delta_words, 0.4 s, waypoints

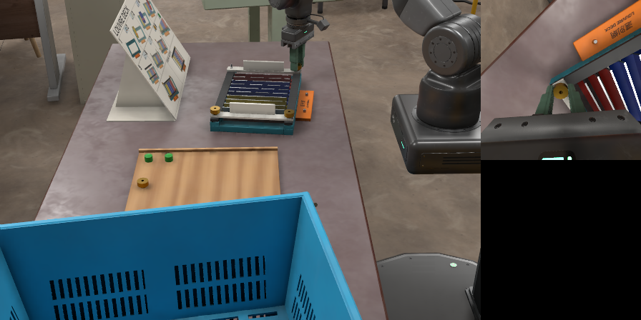R 147 889 1965, 0 100 0, -56 0 -83, 24. Base. Camera 951, -1 53 85, 100 2 0

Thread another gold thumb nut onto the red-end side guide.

R right 1 down 1 away 1 tipaway 0 open 15 B500500500
